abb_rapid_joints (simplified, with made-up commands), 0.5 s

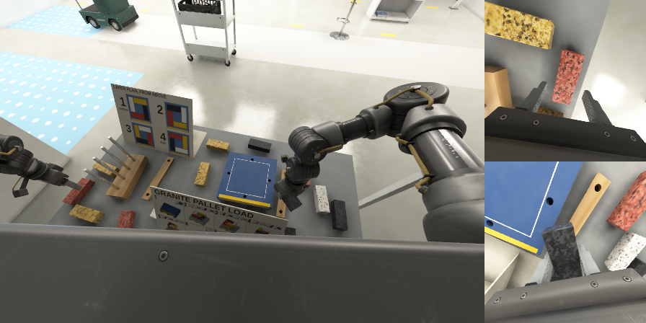R joints 82 21 -115 125 -71 -22 -19, 354 -163 105, 0 0 -100, 52 -86 0, 45. L joints 76 71 -123 50 -49 24 68, 363 760 73, 0 0 -100, 21 98 0, 68. Torso joints 846. Base. Camera 119 3 726, 52 2 -86, 4 -100 0
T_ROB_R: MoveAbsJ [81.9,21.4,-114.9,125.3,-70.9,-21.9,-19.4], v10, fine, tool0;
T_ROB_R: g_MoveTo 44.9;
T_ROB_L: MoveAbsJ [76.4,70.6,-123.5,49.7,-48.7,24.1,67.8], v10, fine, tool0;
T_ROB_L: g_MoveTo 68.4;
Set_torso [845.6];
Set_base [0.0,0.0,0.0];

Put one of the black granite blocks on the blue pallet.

T_ROB_R: MoveAbsJ [82.1,14.9,-111.9,115.9,-71.5,-17.3,0.2], v150, fine, tool0;
T_ROB_R: g_MoveTo 34.9;
T_ROB_L: MoveAbsJ [76.6,70.7,-123.4,50.0,-48.9,23.9,67.8], v10, fine, tool0;
